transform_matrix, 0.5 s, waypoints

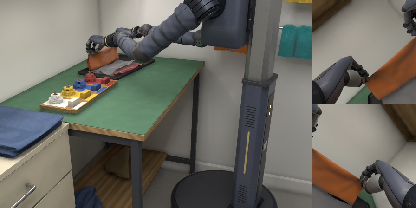R 794 -178 117, 61 3 -79, 79 9 61, 0, tips 15 43 121, 21 56 125, 4 57 124, -12 54 121, -28 56 109. L 781 35 117, 61 3 -79, -79 6 -61, 0, tips 14 -39 126, 21 -51 126, 3 -50 126, -13 -47 121, -28 -49 109. Base. Camera -512 1481 596, 49 -79 -38, -85 -53 0
right matrix: -0.096 0.787 0.610 0.794 0.995 0.094 0.034 -0.178 -0.030 0.610 -0.792 0.117; gripper: 0.000; thumb: 0.015 0.043 0.121; index: 0.021 0.056 0.125; middle: 0.004 0.057 0.124; ring: -0.012 0.054 0.121; little: -0.028 0.056 0.109
left matrix: -0.028 -0.790 0.612 0.781 -0.998 0.059 0.030 0.035 -0.060 -0.610 -0.790 0.117; gripper: 0.000; thumb: 0.014 -0.039 0.126; index: 0.021 -0.051 0.126; middle: 0.003 -0.050 0.126; ring: -0.013 -0.047 0.121; little: -0.028 -0.049 0.109
base: 0.000 0.000 0.000

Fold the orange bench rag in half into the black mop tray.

right matrix: -0.095 0.788 0.609 0.769 0.995 0.094 0.034 -0.180 -0.030 0.609 -0.793 0.100; thumb: 0.016 0.049 0.120; index: 0.021 0.050 0.122; middle: 0.004 0.056 0.124
left matrix: -0.029 -0.790 0.613 0.756 -0.998 0.060 0.030 0.035 -0.061 -0.610 -0.790 0.101; thumb: 0.016 -0.059 0.119; index: 0.020 -0.040 0.122; middle: 0.004 -0.045 0.124
